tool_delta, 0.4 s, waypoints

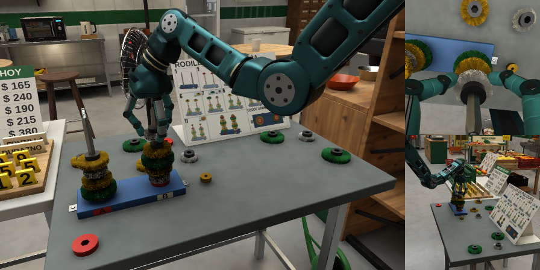R -120 283 631, 0 100 0, 100 0 -4, 49, tips 0 -32 152, 29 17 152, -29 17 152. Base. Camera 452, -1 42 91, 100 2 0

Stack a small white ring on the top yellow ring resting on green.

R501500499500500500507t500497500i504502500m498502500 B500500500
